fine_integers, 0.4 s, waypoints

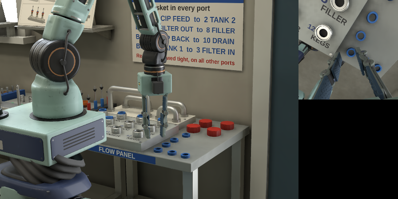R 353 -92 66, 0 1 -100, 73 -68 -1, 36. Base. Camera -889 -911 527, 81 54 -24, 55 -83 -2
35290,-9223,6647,-28674,-12546,-58,3626,0,0,0

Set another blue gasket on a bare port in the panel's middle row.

34925,-10475,4583,-28693,-12694,76,3627,2,-1,0
